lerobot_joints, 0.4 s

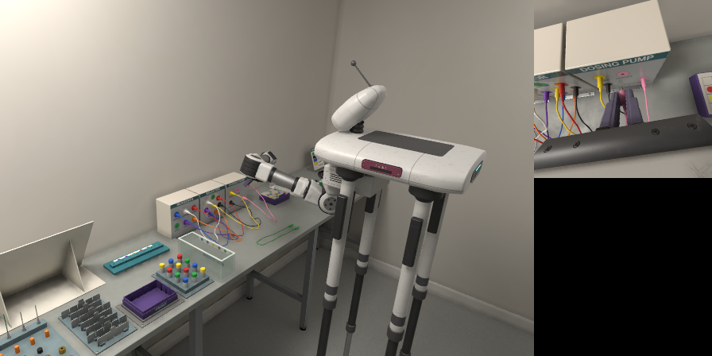R joints -28 106 100 103 115 70 94, 844 -186 182, 62 3 -79, 4 -100 -1, 12. Torso joints 675. Base. Camera -394 1360 966, 54 -76 -35, -80 -60 6
{"j1.pos": -27.7, "j2.pos": 106.3, "j3.pos": 100.2, "j4.pos": 102.5, "j5.pos": 115.2, "j6.pos": 70.4, "j7.pos": 94.5, "grip.pos": 11, "t1.pos": 674.9, "forward.pos": 0.0, "left.pos": 0.0, "turn_left.pos": 0.0}

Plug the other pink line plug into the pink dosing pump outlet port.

{"j1.pos": -27.2, "j2.pos": 102.4, "j3.pos": 104.1, "j4.pos": 99.1, "j5.pos": 120.4, "j6.pos": 64.3, "j7.pos": 97.5, "grip.pos": 0, "t1.pos": 675.0, "forward.pos": 0.0, "left.pos": 0.0, "turn_left.pos": 0.0}
